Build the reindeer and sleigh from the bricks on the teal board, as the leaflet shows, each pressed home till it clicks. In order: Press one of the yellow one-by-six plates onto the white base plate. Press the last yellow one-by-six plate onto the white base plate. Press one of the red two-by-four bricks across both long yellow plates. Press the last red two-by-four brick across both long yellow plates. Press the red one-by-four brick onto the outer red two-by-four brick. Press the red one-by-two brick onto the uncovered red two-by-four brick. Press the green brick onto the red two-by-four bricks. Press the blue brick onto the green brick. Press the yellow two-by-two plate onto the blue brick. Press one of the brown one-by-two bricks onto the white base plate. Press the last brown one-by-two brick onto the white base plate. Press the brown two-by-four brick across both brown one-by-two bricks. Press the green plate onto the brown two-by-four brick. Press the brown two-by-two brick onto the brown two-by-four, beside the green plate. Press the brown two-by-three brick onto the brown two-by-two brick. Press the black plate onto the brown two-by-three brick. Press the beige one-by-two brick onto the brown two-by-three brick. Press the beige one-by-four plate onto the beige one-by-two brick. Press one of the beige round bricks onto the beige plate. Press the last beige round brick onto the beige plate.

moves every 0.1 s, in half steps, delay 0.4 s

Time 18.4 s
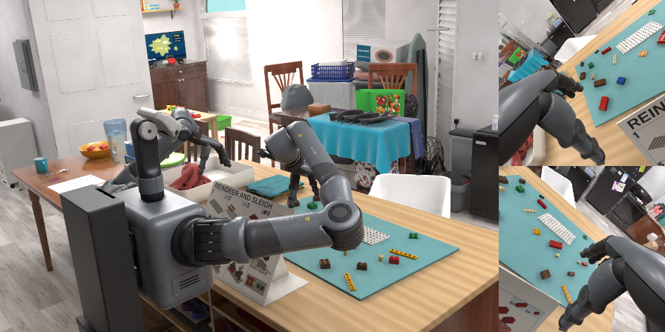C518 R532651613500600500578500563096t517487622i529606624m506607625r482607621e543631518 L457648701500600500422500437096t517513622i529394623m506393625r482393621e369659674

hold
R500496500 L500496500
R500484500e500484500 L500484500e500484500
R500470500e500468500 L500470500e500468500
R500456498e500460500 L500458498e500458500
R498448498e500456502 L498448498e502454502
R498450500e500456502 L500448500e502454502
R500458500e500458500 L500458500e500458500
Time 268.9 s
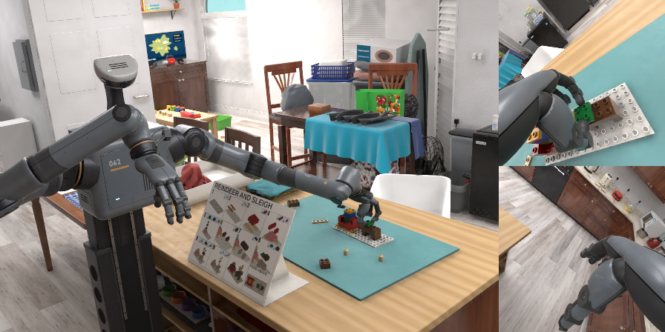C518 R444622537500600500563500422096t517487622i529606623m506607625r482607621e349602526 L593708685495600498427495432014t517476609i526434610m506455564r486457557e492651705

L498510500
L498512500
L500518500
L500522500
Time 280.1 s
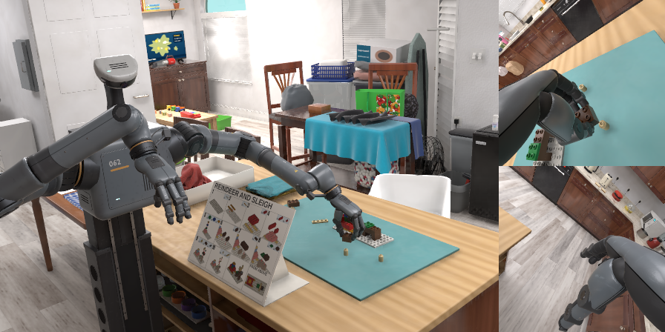C518 R444622537500600500563500422096t517487622i529606623m506607625r482607621e349602526 L570702654500600500415500552026t517475623i525433625m506433625r487458557e482636726

L532494525502464498500
L532492525502464500500
L532494525500464500500
L532494527500464500500
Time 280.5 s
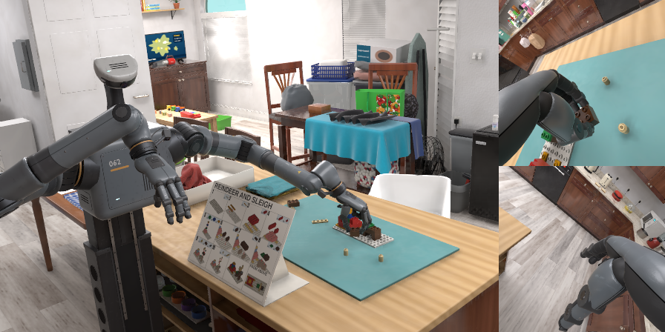C518 R444622537500600500563500422096t517487622i529606623m506607625r482607621e349602526 L577700660500600500403500525026t517475623i525433625m506433625r487458557e483640724

L532496527500464500500
L532496525500462498500
L532498525502464498500
L532500525502464500500
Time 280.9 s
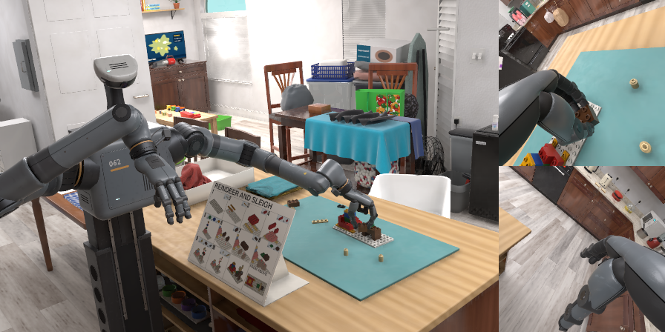C518 R444622537500600500563500422096t517487622i529606623m506607625r482607621e349602526 L584699666499600500400499497026t517475623i525433625m506433625r487458557e486643720

L532502527500464500500
L530504525500466500500
L520514518502472500500
L513518509502482498500
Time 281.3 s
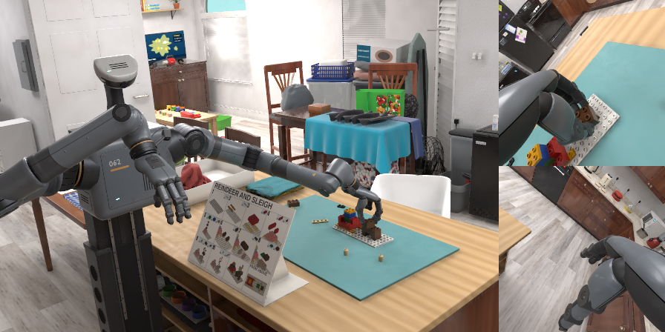C518 R444622537500600500563500422096t517487622i529606623m506607625r482607621e349602526 L592698673499600500406499466026t517475623i525433625m506433625r487458557e491646712

L506512505500492498500
hold
hold
hold
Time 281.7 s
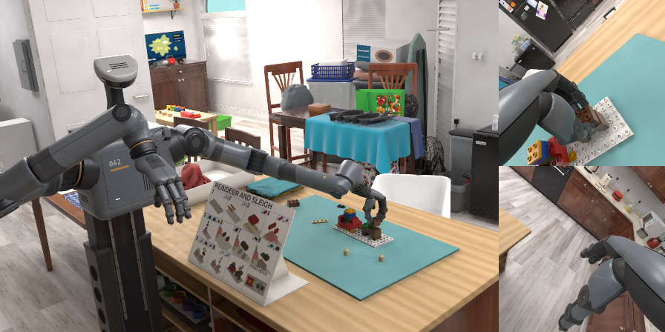C518 R445622537500600500563500422096t517487622i529606623m506607625r482607621e349602526 L598701677500600500415500447026t517475623i525433625m506433625r487458557e495648705

L500504502500502500500e502494504
L500506504500504500500
L500506504
L500504502
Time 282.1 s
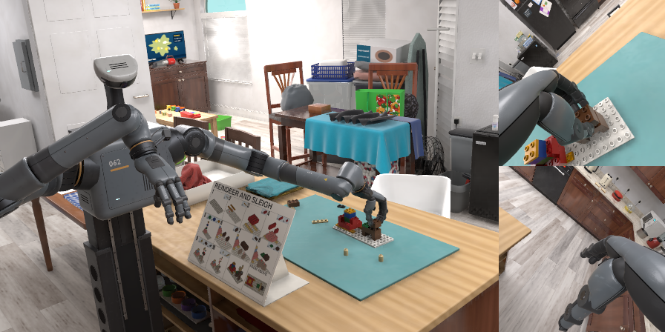C518 R444622537500600500563500422096t517487622i529606623m506607625r482607621e349602526 L598701677500600500416500446026t517475623i525433625m506433625r487458557e495648705

L500504500
L500506500
L498510500
L498514500
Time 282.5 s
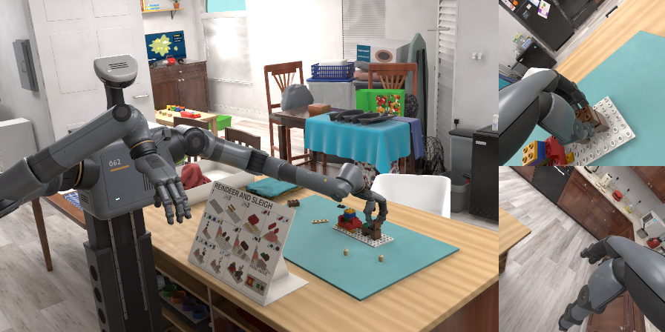C518 R445622537500600500563500422096t517487622i529606623m506607625r482607621e349602526 L598702678500600500415500448026t517475623i525433625m506433625r487458557e494648706

L500518500
L500522500
L500526500
L500526500
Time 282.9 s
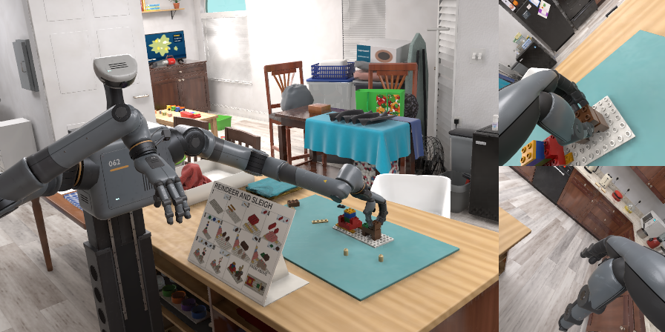C518 R444622537500600500563500423096t517487622i529606623m506607625r482607621e349602526 L598703677501600500415500448025t517475623i525433625m506433625r487458557e494648705

hold
hold
L500518502t505473491i499515495r500499500
L500512502
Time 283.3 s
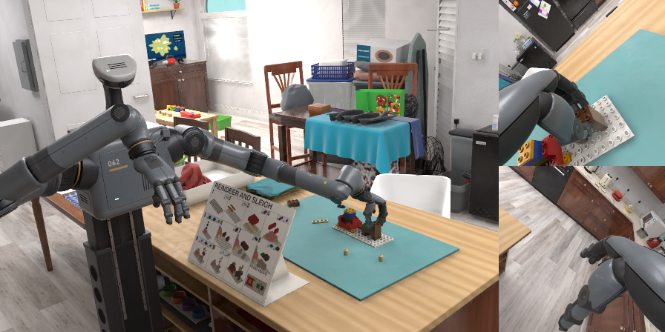C518 R444622537500600500563500423096t517487622i529606623m506607625r482607621e349602526 L598704677501600500415501448025t516475623i525433625m506434624r487458557e494649705

L500506500
L500500500
L500500500
hold
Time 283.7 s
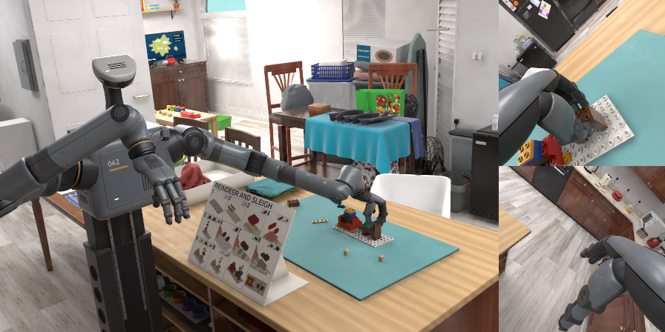C518 R444622537500600500563500423096t517487622i529606623m506607625r482607621e349602526 L598704678501600500415501448025t517476623i525434625m506434624r486457557e494649705

hold
L500500500t502486497i499507498m500507498
L500498500t500501500i500501500m500501500
Li500499500m500499500
L500496500t500501500i500498500m500498500
L500482500t500501500i500498500m500498500
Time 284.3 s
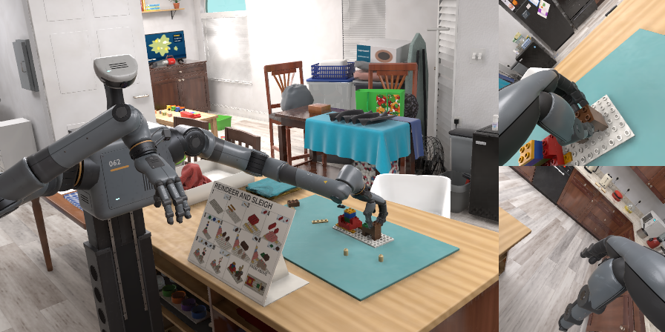C518 R444622537500600500563500422096t517487622i529606623m506607625r482607621e349602526 L598704678500600500415500448026t517476623i525433625m506433625r486457557e494648705

L498466504t500502500i500497500m500497500
L484458525502492500500t500507500i501492500m500492500r500501504
L465460547502482502500t500506500m500492500r500502506
L451468566500474502500r500502507e469486551
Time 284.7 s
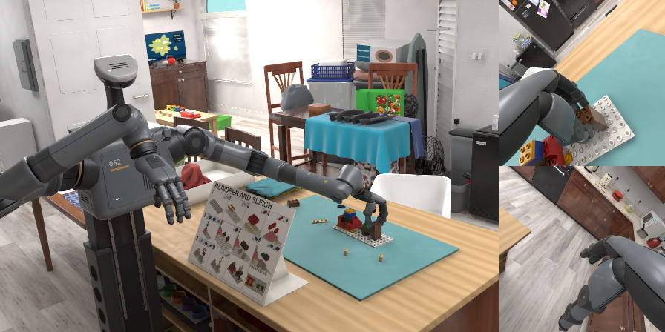C518 R445622537500600500563500422096t517487622i529606623m506607625r482607621e349602526 L598702677500600500415500448031t517479623i526431625m506431625r486457557e494648705

L444480579500472500500t500501500i500498500r500501505e460488556
L442490585500470500500r500501504
L439494587500470500500
L439498587500470502500
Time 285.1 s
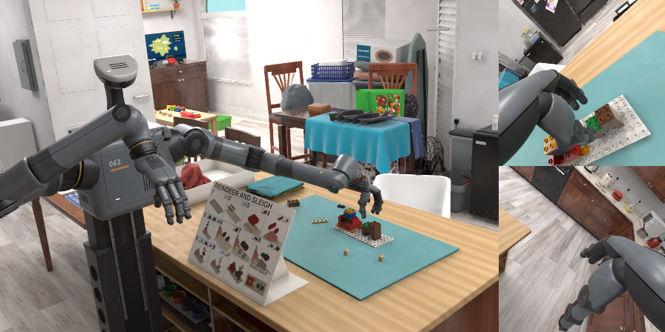C518 R444622537500600501563500422096t517487622i529606623m506607625r482607621e349602526 L591694687500600500422500438045t517484623i526423625m506423625r487459562e490645714

L438502584500470502500e448502539
L438504584502470502500
L439504587502470502500
L439506587500470500500
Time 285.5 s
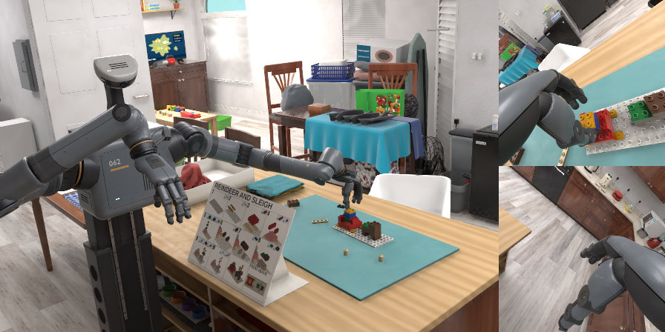C518 R444622537500600501563500423096t517487622i529606623m506607625r482607621e349602526 L578692705500600500437500422045t517485623i526423625m506423625r487460566e479645724

L438508584502470500500e447504525
L438510584502470502500e450500523
L440510583500472502500e452502517
L440512583500470500500e452504513
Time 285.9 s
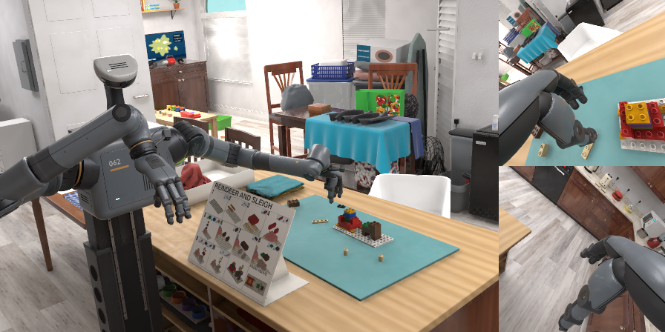C518 R444622537500600501563500422096t517487622i529606623m506607625r482607621e349602526 L565693724500600499456500410045t517485623i526423625m506423625r487460566e466647731

L442514583502470500500e455502512
L442518583502472500500e459502508
L440520583500472500500e461504506
L442522579500472500500e465504505
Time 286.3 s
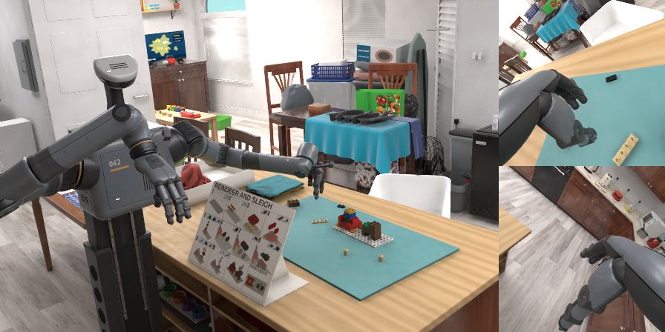C518 R444622537500600500563500423096t517487622i529606623m506607625r482607621e349602526 L551695742500600499478499402045t517485623i526423625m506423625r487460566e455647735

L447526573502474500500e474506501
L456528562502478502500e480504500
L465528549500482502500
L477526530500486500500
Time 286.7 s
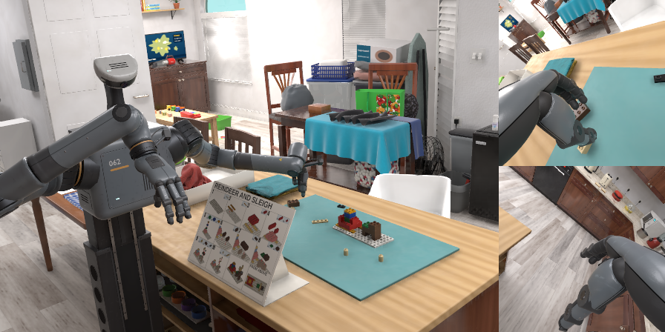C518 R444622537500600500563500422096t517487622i529606623m506607625r482607621e349602526 L538700761500600499500499400045t517485623i526423625m506423625r487460566e446648737

L488524517502490500500
L495514506
hold
hold
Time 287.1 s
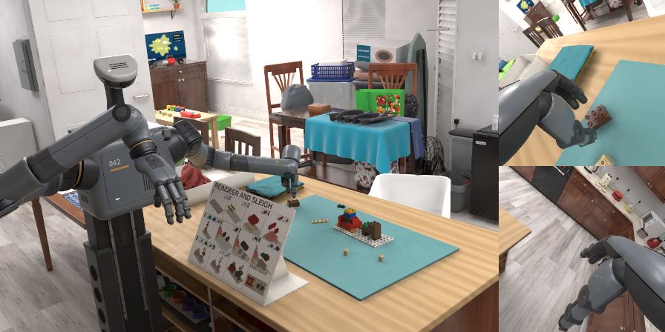C518 R444622537500600500563500423096t517487622i529606623m506607625r482607621e349602526 L530705771499600499513499401045t517485623i526423625m506423625r487460566e443649737

hold
L502516500498502498500
L504534500498504498500
L502538500
L500530500
